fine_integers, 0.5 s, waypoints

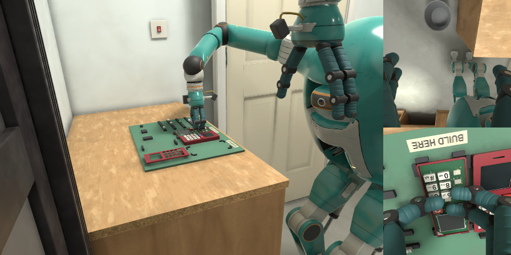R 451 -296 24, 0 6 -100, 7 100 6, 5, tips 0 -13 129, 12 12 131, -12 6 129. L 414 217 243, 0 0 -100, 0 -100 0, 126, tips 0 75 145, 12 -74 147, -12 -74 147. Base. Camera 735 570 354, -27 -90 -33, -95 31 -5
45150,-29611,2423,1060,31358,978,452,0,-1282,12944,1152,1205,13139,-1151,554,12948,41351,21683,24257,31401,10,5,12610,0,7514,14544,1152,-7405,14655,-1152,-7406,14654,0,0,0

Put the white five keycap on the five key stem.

45161,-29618,2510,1055,31355,982,1280,0,-1661,12937,1151,1556,13159,-1151,915,12949,41360,21685,24253,31403,7,6,12610,0,7514,14544,1152,-7405,14655,-1152,-7406,14654,-4,-33,-1
